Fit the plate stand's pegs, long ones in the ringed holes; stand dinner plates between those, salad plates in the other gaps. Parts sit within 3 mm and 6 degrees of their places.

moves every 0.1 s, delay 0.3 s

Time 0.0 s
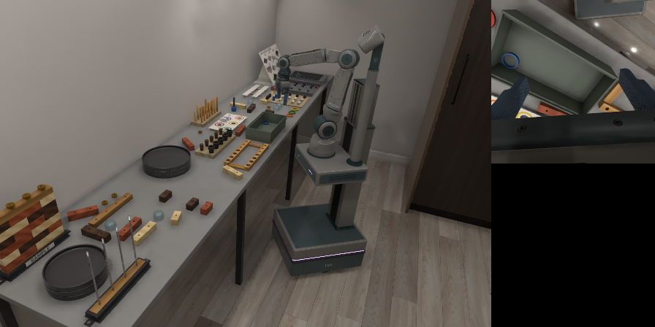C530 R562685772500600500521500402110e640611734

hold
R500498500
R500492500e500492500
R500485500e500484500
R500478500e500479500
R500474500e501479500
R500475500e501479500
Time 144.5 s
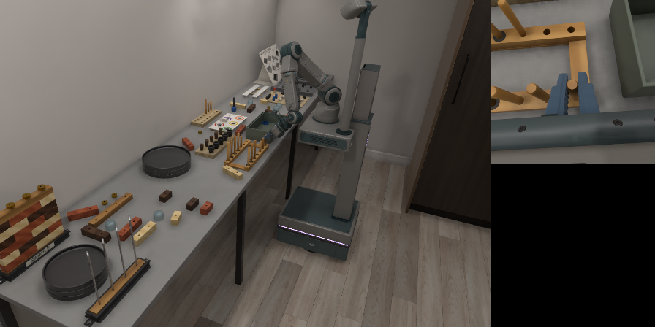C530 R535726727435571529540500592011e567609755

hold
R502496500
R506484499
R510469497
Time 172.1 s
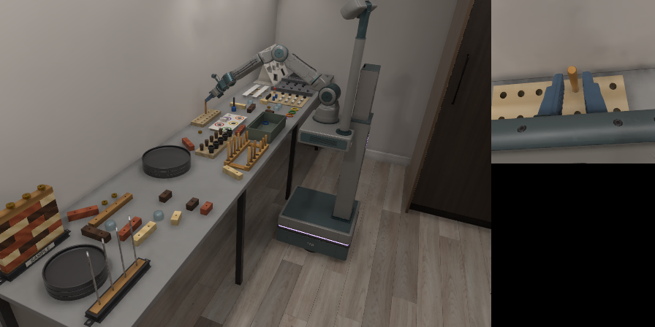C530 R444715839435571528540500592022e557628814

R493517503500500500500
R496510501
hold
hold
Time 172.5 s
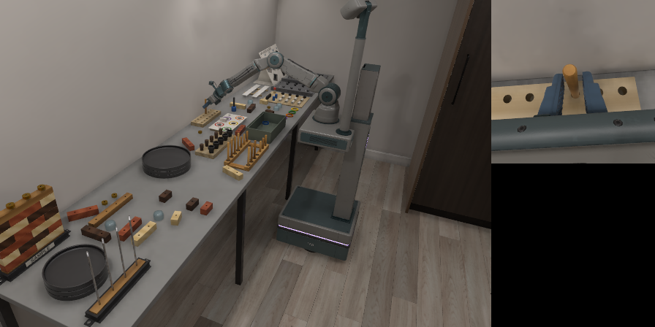C530 R440725841435571528540500592022e553637815

R500499501500500500478
hold
hold
hold
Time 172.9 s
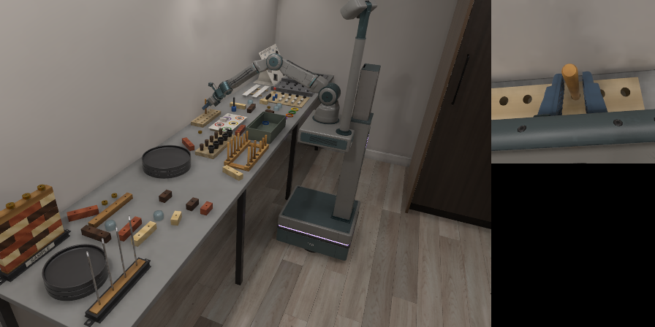C530 R440726841435571528540500592015e552638815

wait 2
R500484499
R500468499
R501452500
R502447500
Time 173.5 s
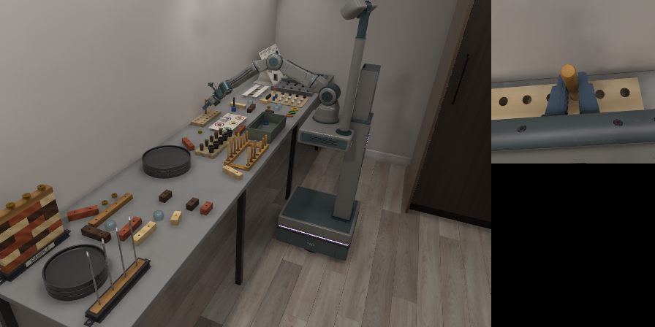C530 R440724841435571528540500592011e553637815

R504444494
R508447486
R516458473
R524471462
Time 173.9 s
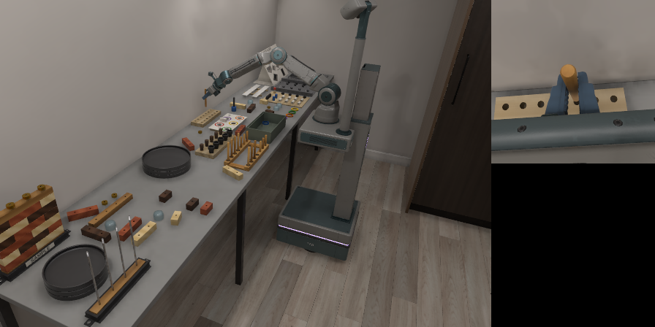C530 R440702840435571528540500592011e560627817

R529485454e519464474
R530495452
R530500452
R530501451
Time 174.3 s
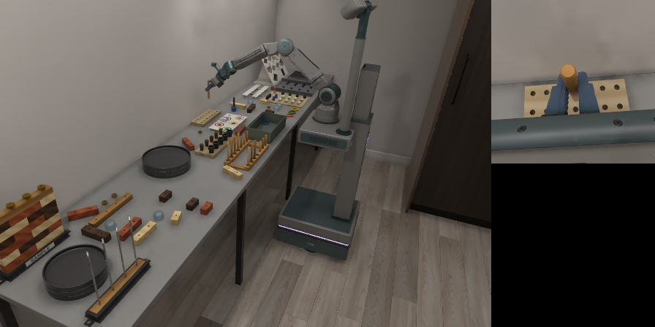C530 R449689825435570528540500592011e568611809

R531500451
R531500451
R531500451
R531500451
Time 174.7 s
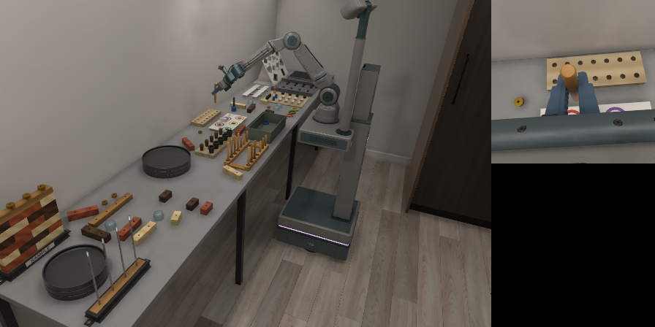C530 R461689804435571528540500592011e574601795

R530500451
R530501452
R530501452
R531500451
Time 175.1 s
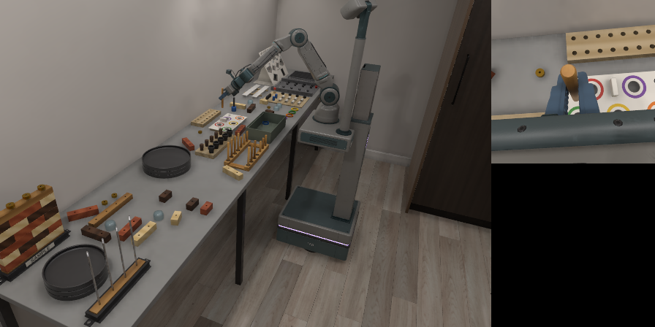C530 R474689783435571528540500592011e580595785

R531500450
R531500451
R530500451e505498485
R530500452
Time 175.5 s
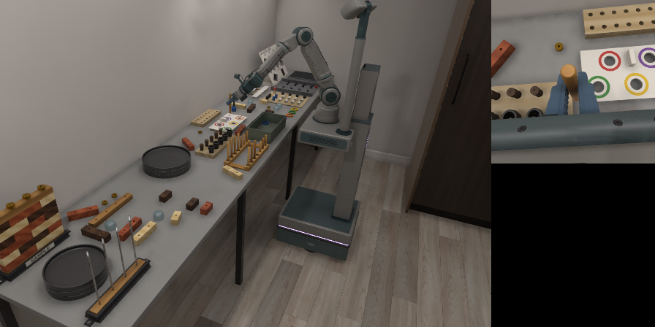C530 R486689762435571528540500592011e585591776

R530501452
R531500451
R531500450
R530500451
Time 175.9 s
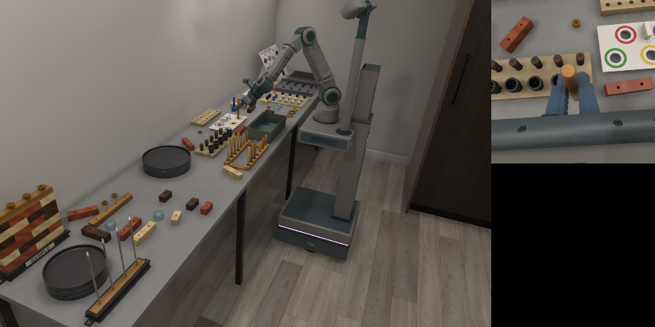C530 R498689741435571528540500592011e587591769

R530500451
R530502452
R530508453
R527517456
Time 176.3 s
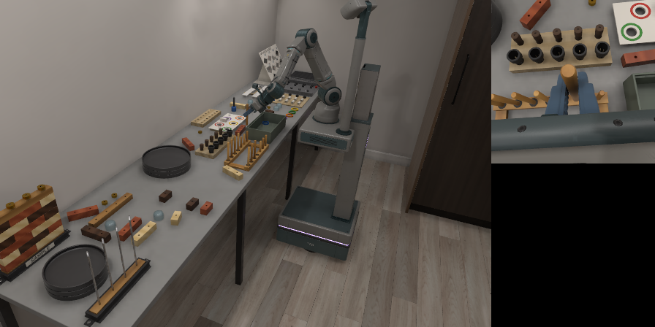C530 R510689719435571528540500592011e587592760

R521532466
R514544477
R507548489
R502545496
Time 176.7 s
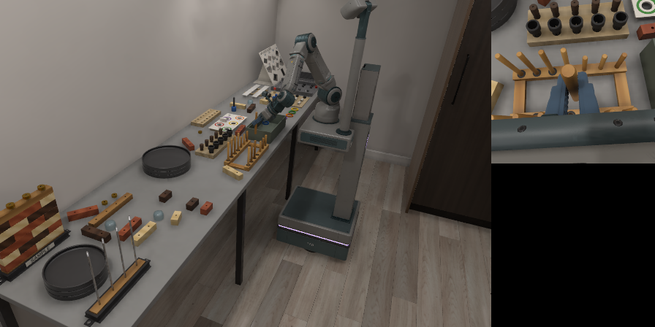C530 R521696701435571528540500592011e583599748

R500537500500500500500
R500528501e487518490
R500515501
R500505501
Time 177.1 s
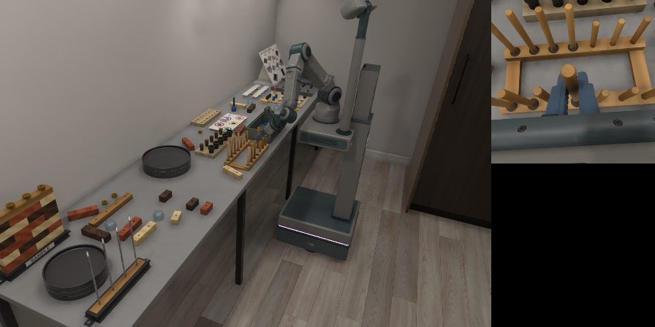C530 R523715698435571529540500592011e576609739

hold
hold
R500500500
R500502500
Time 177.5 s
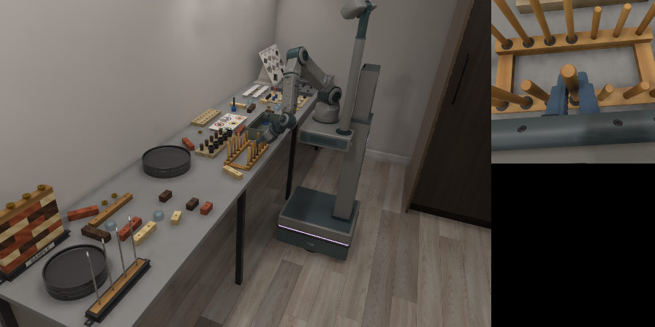C530 R523719698435571528540500592011e574611738

R500504499
R500505499
R500505500
R500505501
R501506501
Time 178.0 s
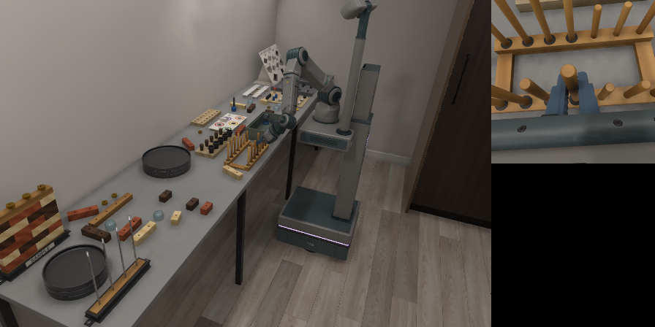C530 R523720698435571529540500592011e573612737

R501506500
R500506500
R500506500
R500505500
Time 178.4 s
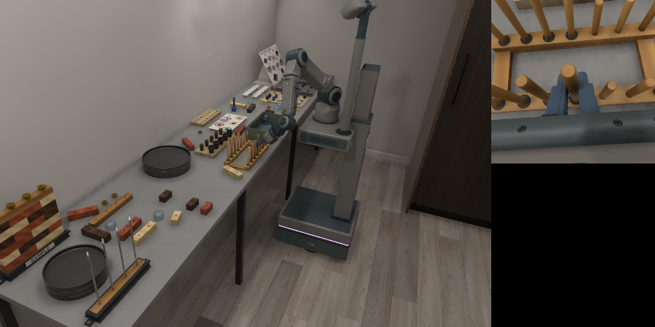C530 R523723698435571528540500592011e573614736

R500505500
R500505500
R500505500
R500500500
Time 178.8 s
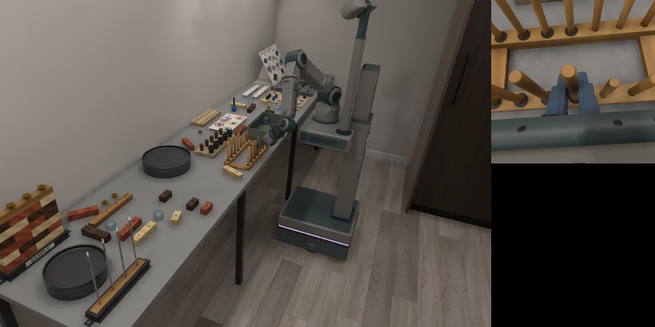C530 R523725698435571529540500592011e572615735

hold
hold
hold
hold
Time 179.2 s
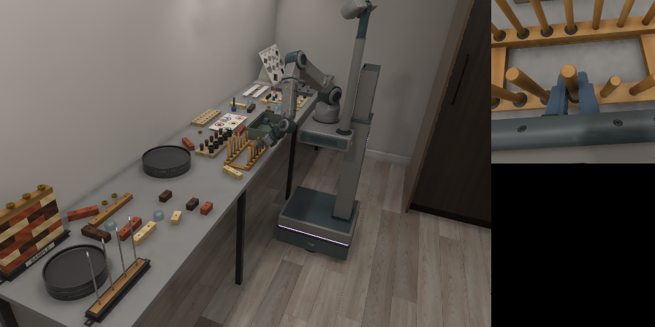C530 R523726698435571529540500592011e572616735

hold
R500500500500500500511
hold
hold
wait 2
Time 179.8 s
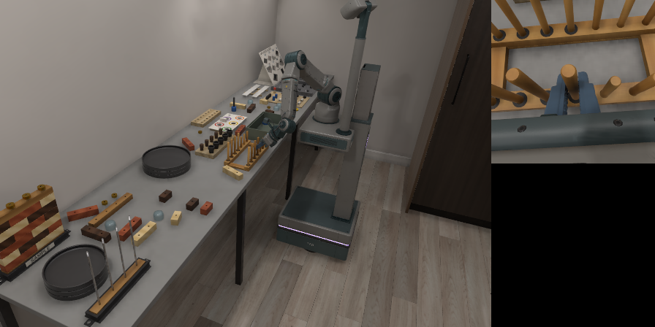C530 R523726698435571529540500592022e572616735

hold
hold
hold
hold
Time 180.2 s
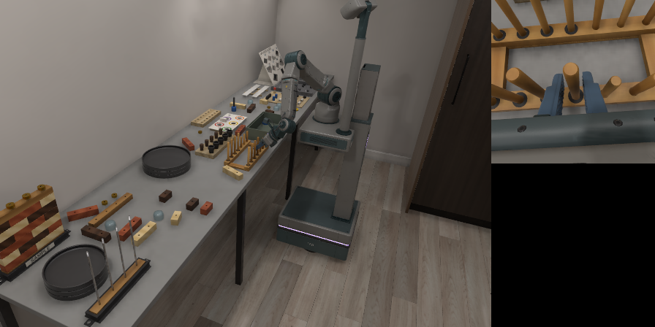C530 R523726698435571529540500592022e572616735

hold
R504488499
R507475498
R511463497
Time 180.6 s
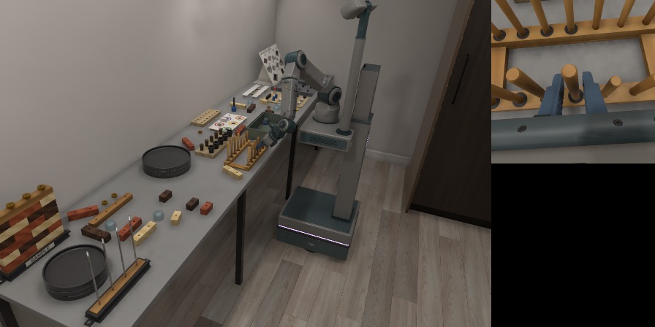C530 R523726698435571529540500592022e572616735

R512458496
R513454495
R512453496
R509454496
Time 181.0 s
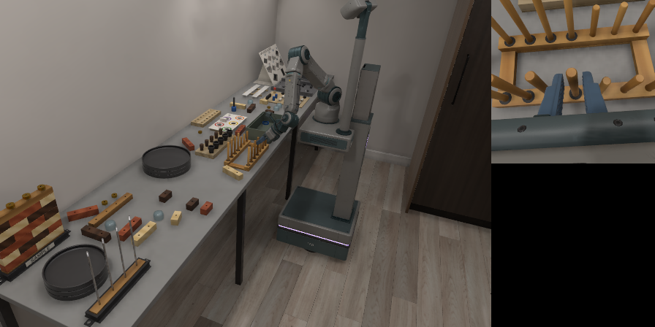C530 R527712696435571528540500592022e578607739

R506456498
R503464499
R501473500
R500486500
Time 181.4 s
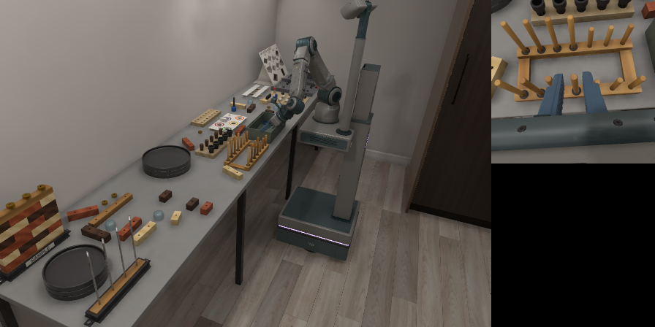C530 R531693694435571528540500592022e587597745

R500495500
hold
hold
B497500500
